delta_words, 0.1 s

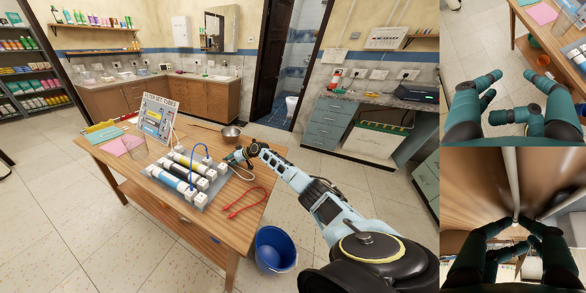R 59 542 650, -56 67 49, -66 0 -75, 7, tips 18 -7 130, 19 16 132, -19 34 132, -19 17 113. L -566 259 160, -33 74 58, 88 1 48, 32, tips 19 24 131, 19 -24 131, -19 -37 131, -19 -22 84. Base. Head -29 35. Camera 570, 0 57 82, 100 0 0

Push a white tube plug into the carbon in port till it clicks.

R right 1 up 22 away 1 tipaway 0 close 7t500523487i500458471m500501500r500500500 L away 1 open 1t500501500i500500499m500500500r500500500 B500500500 E501500
